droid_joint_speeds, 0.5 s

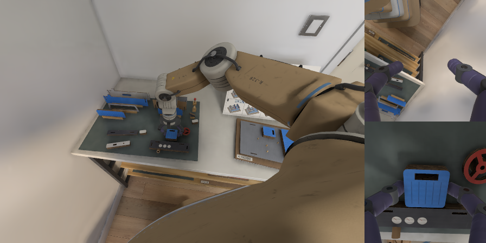R joints 83 9 -126 59 -54 12 -86, 456 -205 32, 0 0 -100, -61 -80 0, 51, tips 0 -33 146, 0 34 146. L joints 10 143 48 129 -76 74 69, 180 298 503, 0 1 -100, 4 100 1, 60, tips 0 39 146, 0 -38 146. Torso joints 586. Base. Head -31 52. Camera 81 -38 649, 53 -33 -78, -52 -85 0

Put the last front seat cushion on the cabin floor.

[0.21, 0.11, 0.09, 0.27, -0.15, 0.00, 0.08, 0.71, 0.000, 0.000, 0.000, 0.000, 0.000, 0.000, 0.00, 0.00, 0.00, 0.00, 0.00, 0.00, 0.00, 0.52, 0.000, 0.000, 0.000, 0.000, 0.000, 0.000, 0.000, 0.000, 0.000, 0.000, 0.00, 0.00]
